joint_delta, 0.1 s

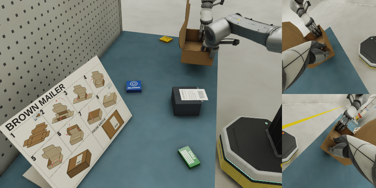R joints 63 65 -84 119 88 -37 -25, 527 -166 975, 0 -4 -100, 6 100 -4, 5, tips 24 80 122, 29 101 132, 6 100 141, -17 99 135. L joints 53 60 -67 114 92 -50 -36, 539 159 975, 0 2 -100, 4 100 2, 7, tips 27 -89 115, 30 -111 131, 6 -114 141, -19 -115 131. Torso joints 867. Base. Camera 747 1122 1540, 10 -77 -63, -99 -13 0

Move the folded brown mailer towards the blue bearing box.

R495506503502506507490495t502512491i500489501m500496500r500494501 L499504501501498501505493t502494494i499509502m500505501r501507502 B501508493
